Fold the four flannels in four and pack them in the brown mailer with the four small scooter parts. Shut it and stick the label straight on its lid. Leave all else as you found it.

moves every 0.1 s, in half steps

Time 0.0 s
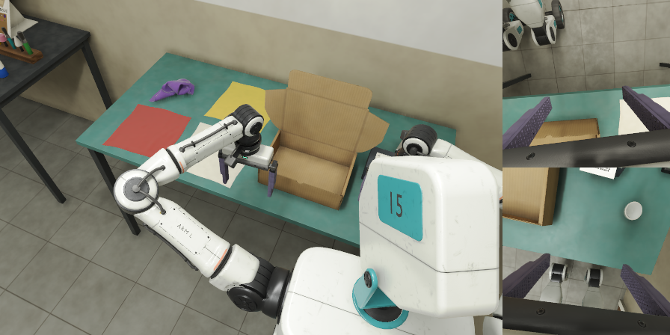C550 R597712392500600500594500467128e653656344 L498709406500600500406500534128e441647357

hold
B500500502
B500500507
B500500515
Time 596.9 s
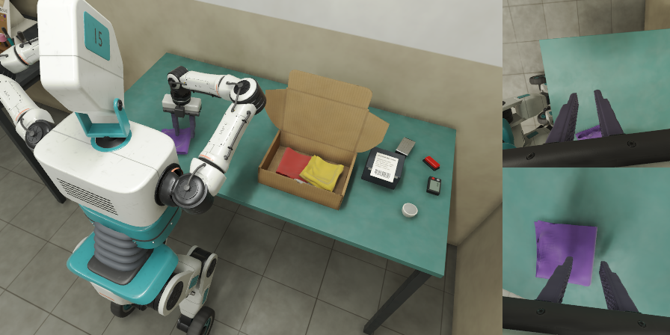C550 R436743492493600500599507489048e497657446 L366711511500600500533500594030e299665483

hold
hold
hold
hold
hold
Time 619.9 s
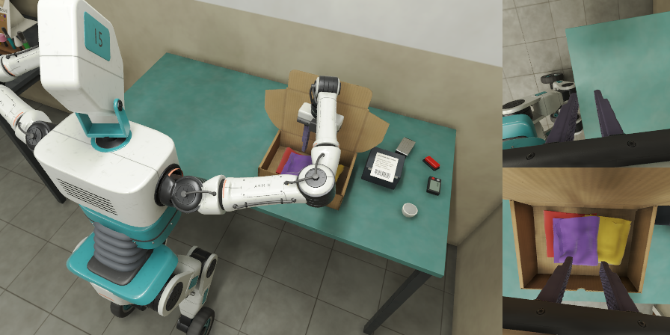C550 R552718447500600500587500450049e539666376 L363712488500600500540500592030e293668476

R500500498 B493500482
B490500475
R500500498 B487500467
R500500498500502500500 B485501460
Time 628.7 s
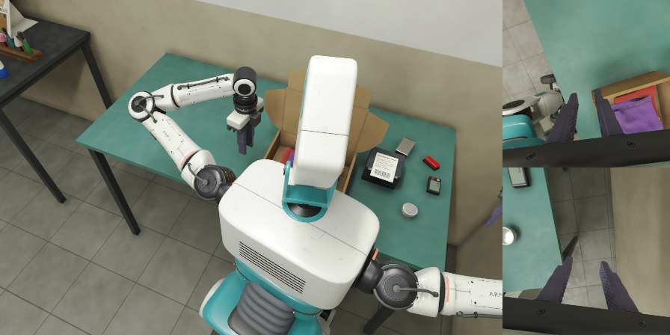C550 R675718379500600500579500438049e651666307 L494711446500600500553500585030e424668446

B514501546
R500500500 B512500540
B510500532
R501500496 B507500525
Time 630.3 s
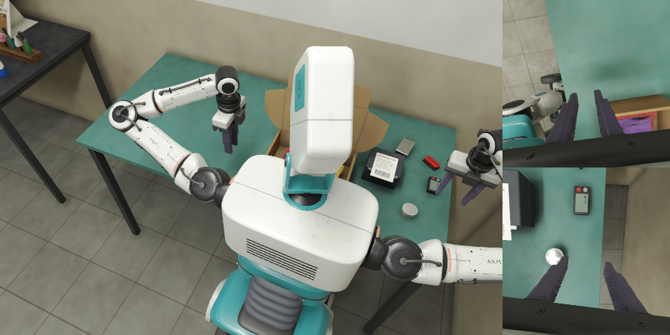C550 R651721406506599509587499450064e659669327 L484712447500600500541500591030e413668435

R427524505514500495505
R437526506513500497500
R447528508511500496505
R459528509512498495500
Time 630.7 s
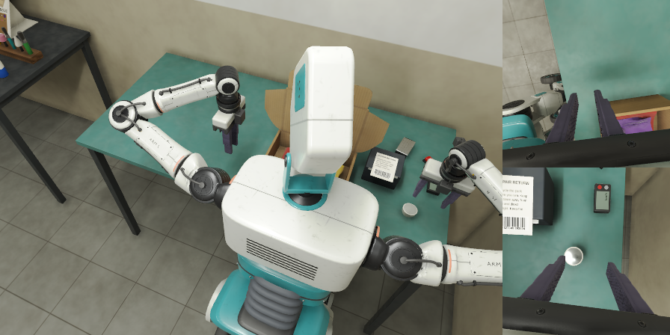C550 R638727407511598518587500450074e659671326 L484712447500600500541500591030e413668435

R467530509512498495500
R475534509507500498500e501500504
R483540510e501494513
R490544514
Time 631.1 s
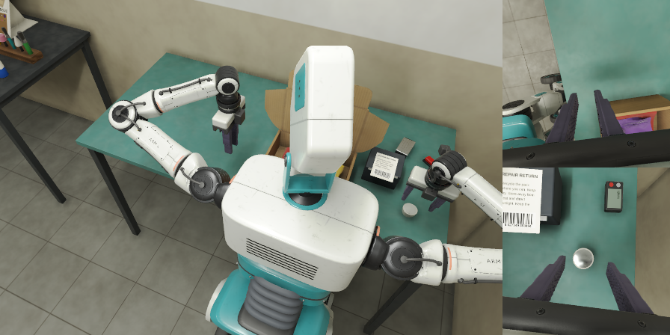C550 R633735409513597522587500450074e659671327 L484712447500600500541500591030e413668435

R495544513
R498530508
R499510504
hold
hold
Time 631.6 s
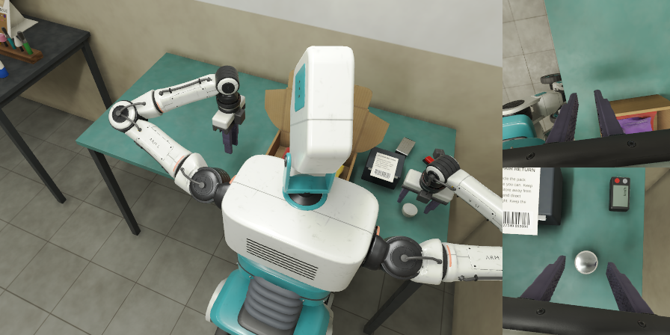C550 R633740411513597522587500450074e660672330 L484712447500600500541500591030e413668435

R500514500
R500528500
R500536500
R500534500
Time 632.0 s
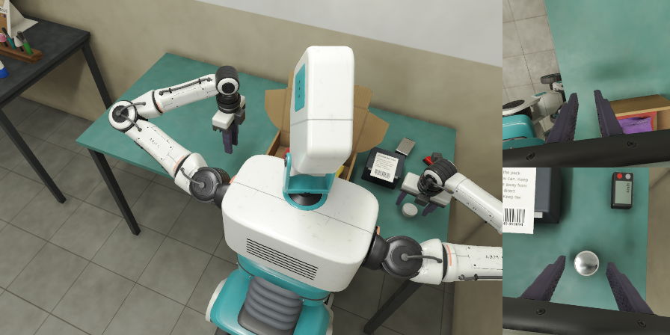C550 R633745411513597522587500450074e660673330 L484712447500600500541500591030e413668435

R500534500
R500532500
R500520500
hold
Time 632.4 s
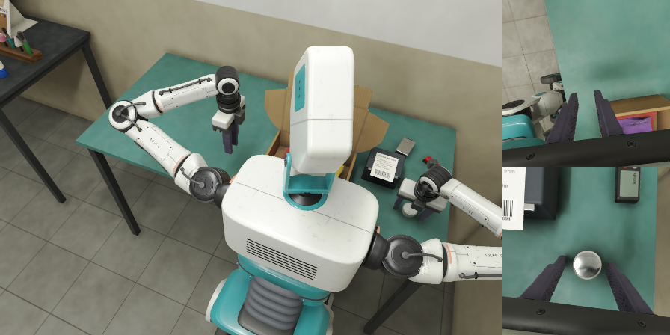C550 R633751411513597522587500450074e660675331 L484712447500600500541500591030e413668435

hold
R500498500500500500496
hold
hold
R500500500500500500496
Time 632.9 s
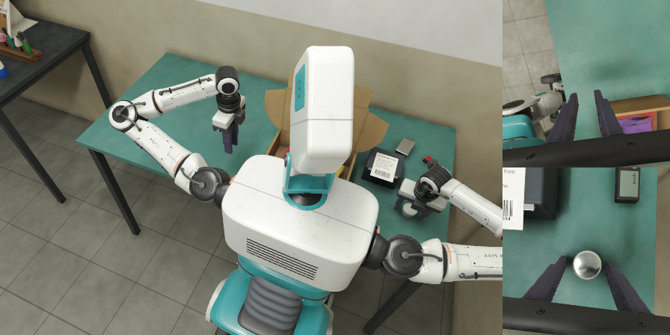C550 R633751411513597522587500450070e660675331 L484712447500600500541500591030e413668435

hold
R500500500500500500496
hold
R500500500500500500496
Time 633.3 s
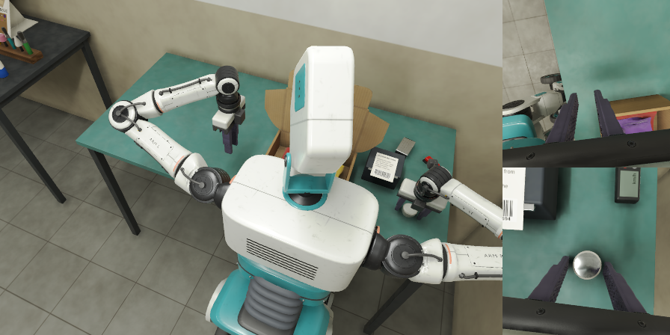C550 R633751411513597522587500450062e660675331 L484712447500600500541500591030e413668435

hold
R500500500500500500496
hold
R500500500500500500496
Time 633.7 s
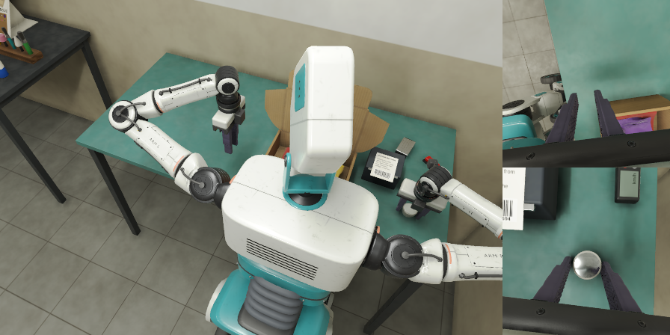C550 R633751411513597522587500450054e660675331 L484712447500600500541500591030e413668435

hold
R500500500500500500496
hold
R500500500500500500496
hold
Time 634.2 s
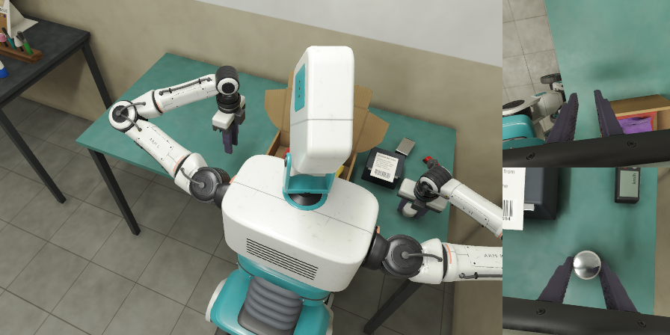C550 R633751411513597522587500450046e660675331 L484712447500600500541500591030e413668435

hold
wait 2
R500472500
R498446500
R496438501
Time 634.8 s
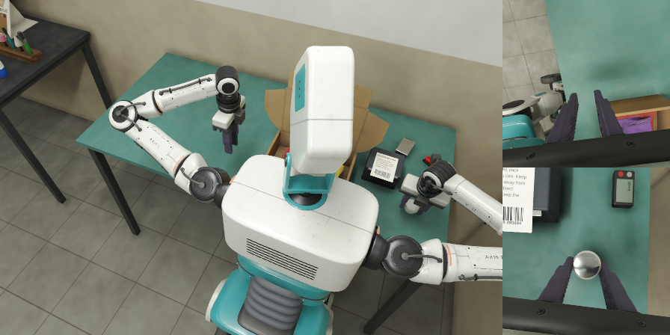C550 R633743411513597523587500450046e660674330 L484712447500600500541500591030e413668435

R496440501e498480500
R495444503e497476503
R493450504
R484456508500498500500
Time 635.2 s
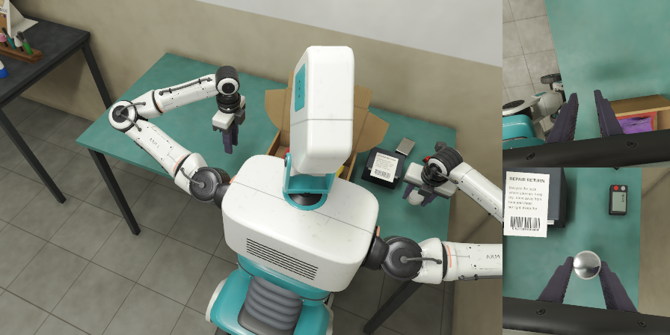C550 R631731412513597522587500451046e659669331 L484712447500600500541500591030e413668435

R470458515
R455458526500498500500
R443460534500496500500
R433470538500496500500e483450570
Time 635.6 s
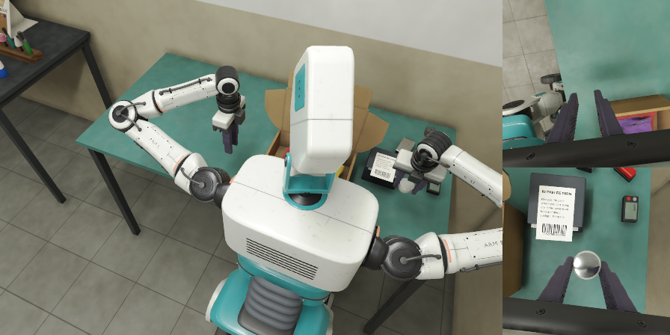C550 R620723418512597522588500453046e658662341 L484712447500600500541500591030e413668435

R431482539e478452573
R428490544502496500500e474460576
R425498546e468466581
R422500551500496502500e461470587
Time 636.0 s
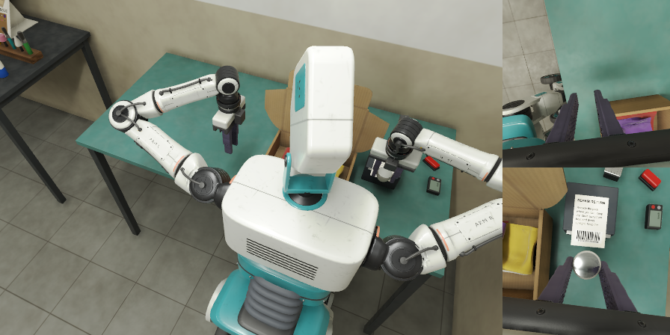C550 R604721427512597523589499454046e652652358 L484711447500600500541500591030e413668435

R419500555500496502500e452472589
R418500559502496500500
R421500557502496500500
R427500555502496500500
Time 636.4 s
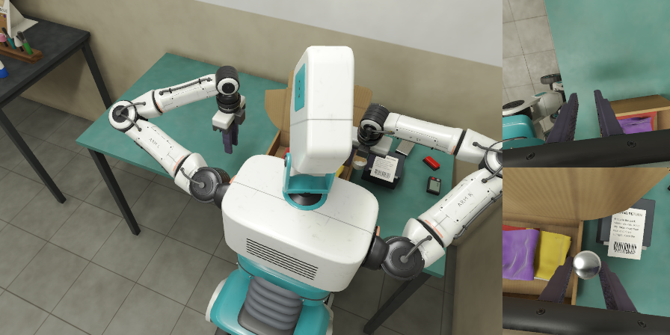C550 R587721440512597523590499457046e640647378 L484712447500600500541500591030e413668435

R435500550502496500500
R443506548502496500500e451496550
R451514544e454500545
R463522536502498500500
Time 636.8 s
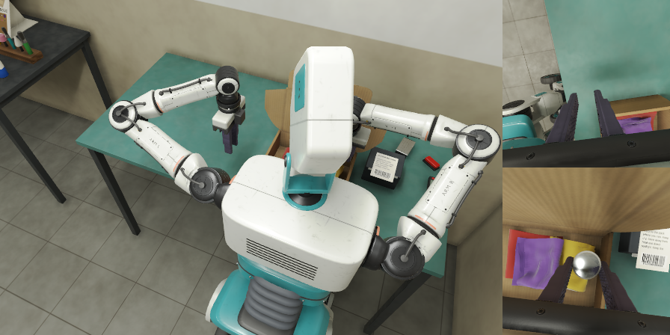C550 R575723450511597523591499459046e629646390 L484712447500600500541500591030e413668435

R473526526
R486530515500498502500
R495532505
R500536500
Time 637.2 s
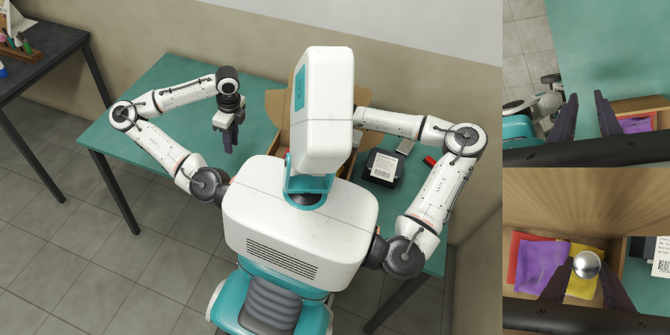C550 R572730452510597523591500460046e626650395 L484712447500600500541500591030e413668435

R500540498
R500542500
R500542500
R500526500
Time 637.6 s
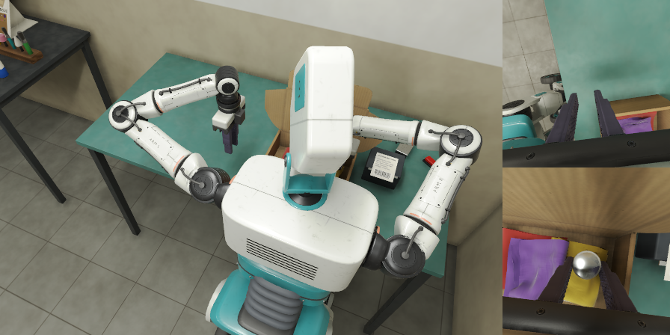C550 R572739452510597523592500460046e626654397 L484712447500600500541500591030e413668435

R500508500
hold
hold
R500508500
R500516500
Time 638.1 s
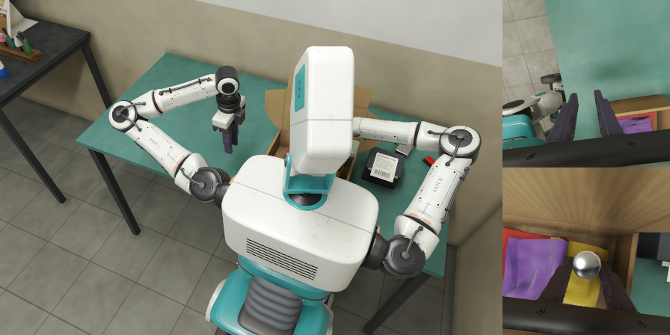C550 R572741452510597523592500460046e626655397 L484712447500600500541500591030e413668435

R500520500
R500518500
R500518498
R500518500500500500510
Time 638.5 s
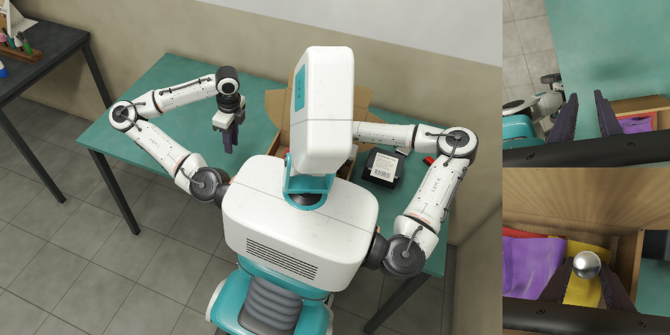C550 R572745452510597523591500460046e626657398 L484712447500600500541500591030e413668435

R500510500
hold
R500500500
hold
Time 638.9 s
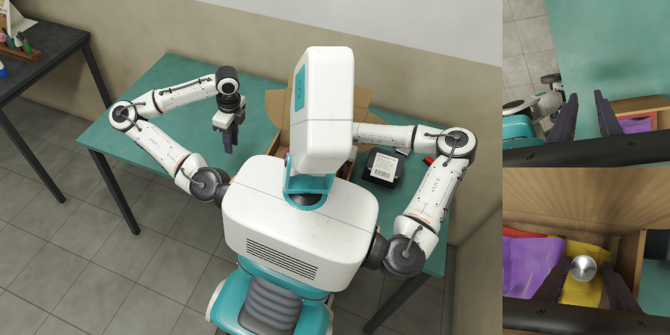C550 R572746452510597523591500460056e626657399 L484712447500600500541500591030e413668435

hold
hold
hold
R500466500e498476491
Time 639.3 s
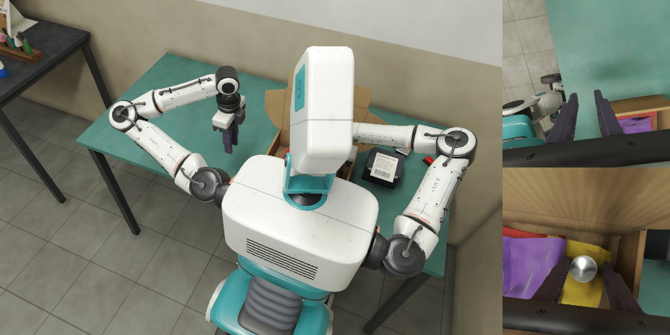C550 R572745452510597523592500460056e626658399 L484712447500600500541500591030e413668435

R500432498
R500422498
R499434498
R499444498
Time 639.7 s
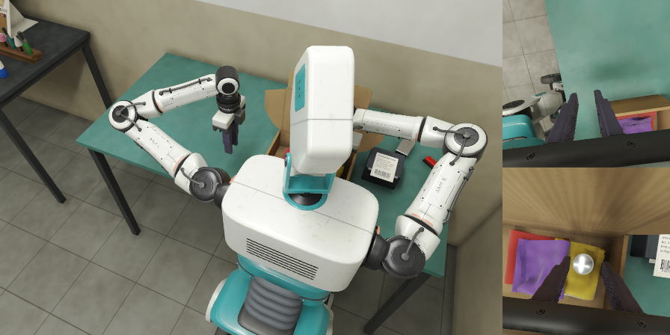C550 R572729452510597523592500460056e626650395 L484712447500600500541500591030e413668435

R501454496500500500503
R515462489
R531468481
R550476473
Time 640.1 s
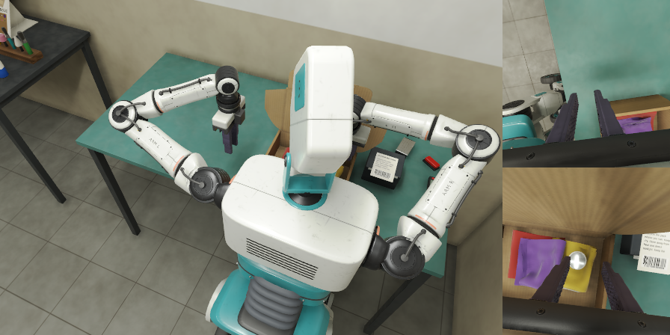C550 R577721449510597524592500460059e629647390 L484712447500600500541500591030e413668435

R563484468500500500505
R569492469e548500444
R572498474
R576500473
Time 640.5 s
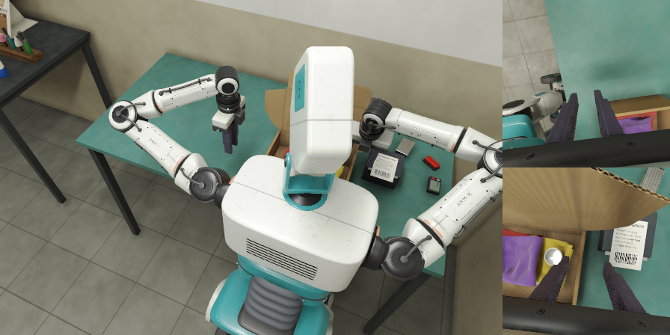C550 R592720443510597524592501460061e640647378 L484712447500600500541500591030e413668435

R583500472
R587500471
R589502472499500498503
R589502472e535520432
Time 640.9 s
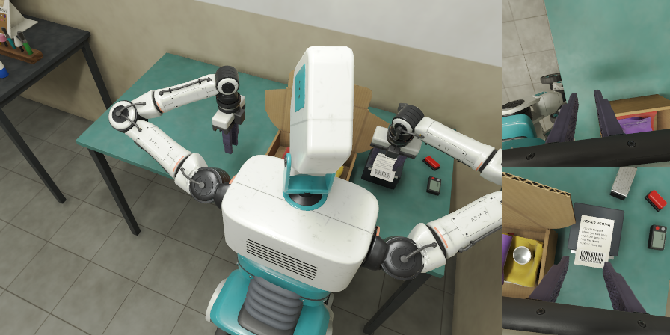C550 R611720436510597524592500460061e651653364 L484711447500600500541500591030e413668435

R588500474500500500504e528520433
R584498477
R581502478
R582504485499500498500
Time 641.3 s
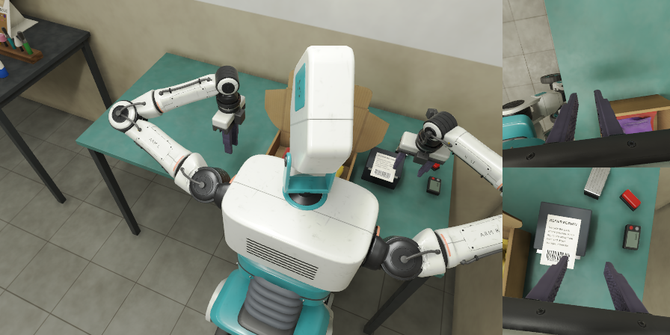C550 R629720431510597524592501460065e657659349 L484712447500600500541500591030e413668435

R585508489
R589514499
R591518505
R588524511e503512488
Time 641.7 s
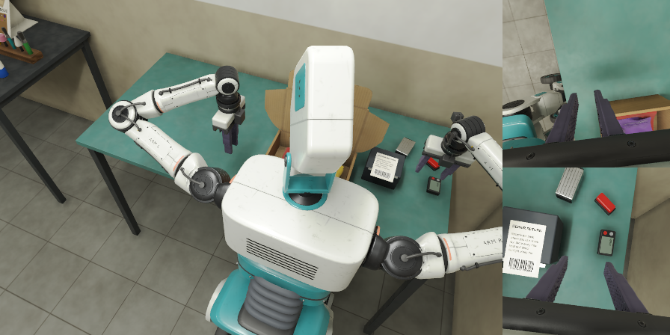C550 R649723431510597524592500461065e659664343 L484712447500600500541500591030e413668435

R579528515500500500503
R562528517
R545532517
R527538517
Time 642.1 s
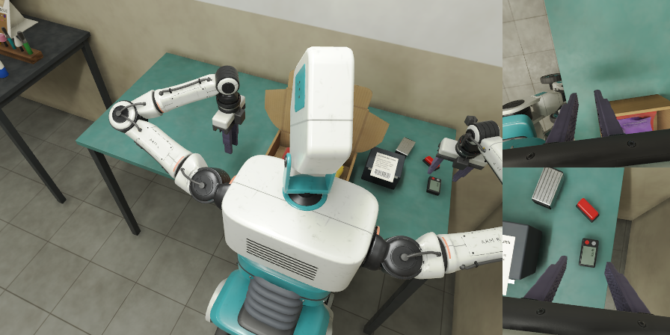C550 R661730435509597523592501461068e659666344 L484711447500600500541500591030e413668435

R515542514
R509548513
R506552510
R503534505
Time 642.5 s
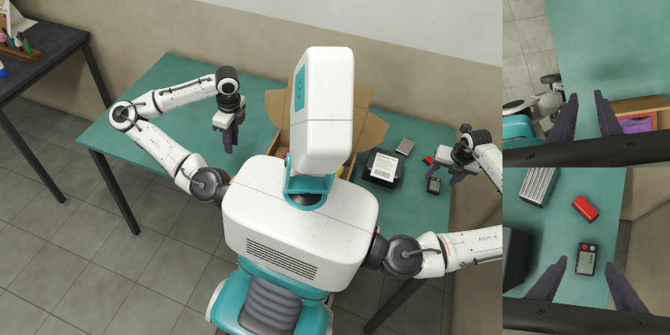C550 R663741437510597523592500461068e659670346 L484712447500600500541500591030e413668435

hold
hold
hold
hold
R500512500
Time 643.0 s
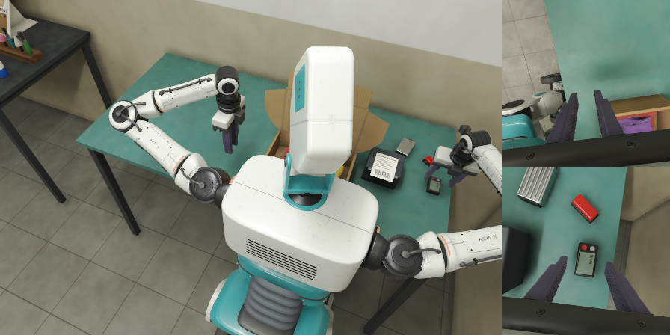C550 R663741437510597524592500461068e660670346 L484712447500600500541500591030e413668435

R500526500
R500532500
R500532500
R500530500
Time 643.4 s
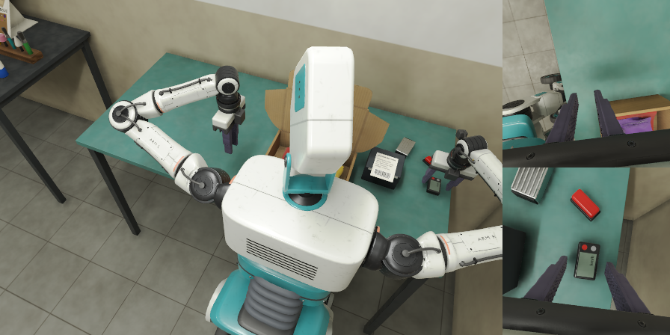C550 R663747437510597524592500461068e660672347 L484712447500600500541500591030e413668435

R500528500
R500518500
hold
hold
